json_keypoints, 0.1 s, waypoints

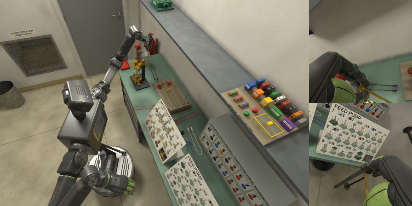R 304 -314 1205, -1 0 -100, 100 1 -1, 96, tips 15 -12 123, 21 106 124, 4 106 125, -13 107 122, -28 104 102. L 347 670 1329, 5 9 -99, -61 -78 -10, 3, tips 14 -37 124, 23 -54 125, 5 -55 125, -10 -43 56, -22 -42 51. Base. Camera 441 -472 2114, -1 60 -80, 100 6 4
{"right": {"points": [305.0, -313.3, 1325.1, 246.3, -314.1, 1205.5, 362.3, -313.6, 1204.8], "thumb": [15.0, -12.1, 123.1], "index": [21.1, 105.7, 124.2], "middle": [4.0, 106.3, 125.3], "ring": [-12.5, 106.7, 121.6], "little": [-28.1, 104.4, 102.2]}, "left": {"points": [341.1, 659.2, 1448.2, 340.2, 661.2, 1327.7, 354.1, 678.9, 1330.0], "thumb": [14.1, -36.8, 123.8], "index": [23.2, -54.2, 125.1], "middle": [5.2, -54.7, 125.0], "ring": [-10.4, -43.0, 56.3], "little": [-21.9, -41.5, 51.2]}, "base": [0.0, 0.0, 0.000]}

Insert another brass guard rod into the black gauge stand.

{"right": {"points": [305.0, -314.4, 1324.9, 246.9, -314.1, 1204.9, 362.9, -314.3, 1204.9], "thumb": [14.9, -12.0, 123.1]}, "left": {"points": [280.7, 697.5, 1451.8, 280.6, 701.7, 1331.5, 291.7, 718.2, 1333.7], "thumb": [16.7, -54.4, 117.1], "index": [21.3, -43.9, 120.7], "middle": [5.6, -46.5, 120.4], "ring": [-10.7, -42.5, 55.8], "little": [-21.2, -40.7, 52.0]}, "base": [-0.1, 0.3, 0.000]}
